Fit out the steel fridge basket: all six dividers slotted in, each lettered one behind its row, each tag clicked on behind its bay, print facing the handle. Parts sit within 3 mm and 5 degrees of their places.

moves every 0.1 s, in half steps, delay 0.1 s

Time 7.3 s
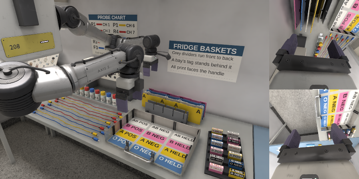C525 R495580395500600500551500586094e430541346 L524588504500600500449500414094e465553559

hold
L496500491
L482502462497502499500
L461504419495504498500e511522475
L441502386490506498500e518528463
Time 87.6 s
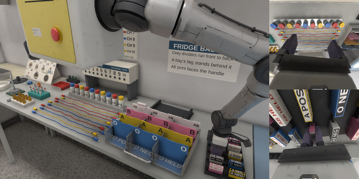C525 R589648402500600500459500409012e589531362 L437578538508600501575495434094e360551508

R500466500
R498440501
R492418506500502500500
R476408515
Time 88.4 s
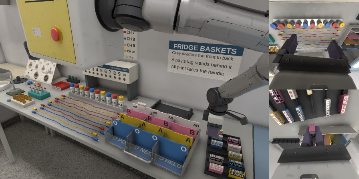C525 R576621410501600500456500410012e590519353 L437578538508600501575494434094e360551508

R409484560
R409490561500504500500
R407490561500504500500
R406490559500504500500
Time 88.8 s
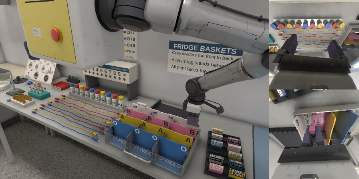C525 R559618421500600500453500412012e591525366 L437578538508600501575495434094e360551508

R409490560500504500500e492538583
R409490560500504500500e488536589
R409488560501504502500e482536590
R408490558
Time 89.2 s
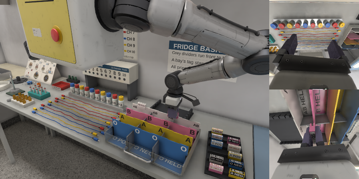C525 R539616434500600500451500413012e589533384 L437578538508600501575495434094e360551508

R408490558500504500500
R409490560500504500500
R409490560500504500500
R410490559500504500500e450530591
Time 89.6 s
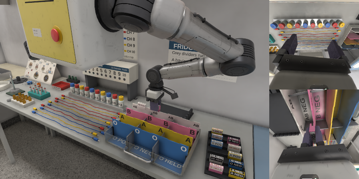C525 R520614446500600500448500414012e581541403 L437578538508600501575495434094e360551508

R412496558500504500500e445528587
R430518548e448532564
R451540532501502502500e454536539
R475548514
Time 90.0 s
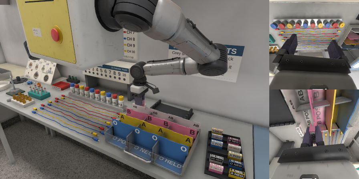C525 R503616457500600500446500416012e569548417 L437578538508600501575495434094e360551508

R493540503
R502526499
R502512499
R500504500
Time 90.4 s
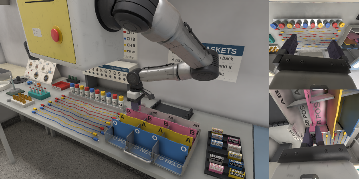C525 R501623458500600500446500416012e567551417 L437578538508600501575495434094e360551508

hold
hold
hold
R502508499
R500518500
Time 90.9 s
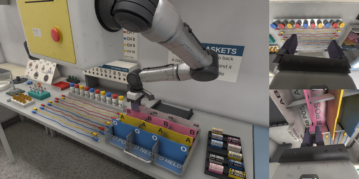C525 R501624458500600500446500416012e567551417 L437578538508600501575495434094e360551508

R500522500
R500522500
R500524500
R500524500
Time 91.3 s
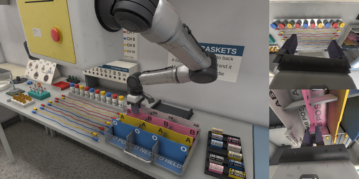C525 R501628458500600500446500416012e566553417 L437578538508600501575495434094e360551508

R501524497
hold
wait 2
R501514497500502500515
R501504497
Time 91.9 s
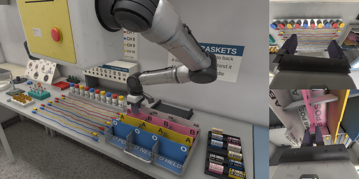C525 R501628458500600500446500416012e566553417 L438578538508600501575494434094e360551508

hold
R499502498
R500502500500500500500
hold
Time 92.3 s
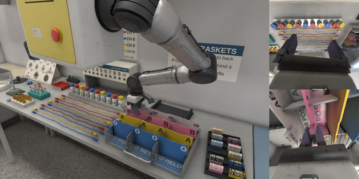C525 R501628458500600500446500416027e566554417 L437578538508600501575494434094e360551508

R500500500
hold
hold
hold
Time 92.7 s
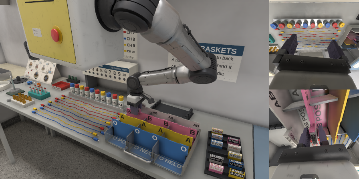C525 R501628458500600500446500416027e566554417 L437578538508600501575495434094e360551508

R500486500
R502468499
R511442495
R525426486e537454494
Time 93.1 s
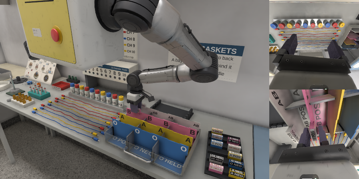C525 R502621458500600500446500416027e568551416 L437578538508600501575495434094e360551508

R550438470500498500500
R574464455500494500500
R587492445
R590508443499496498500
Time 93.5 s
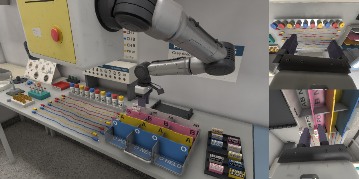C525 R516613449500600500448500415027e580541405 L437578538508600501575494434094e360551508

R592516442499496498500
R592518442500496500500
R592516442
R593516444500496500500e526460418
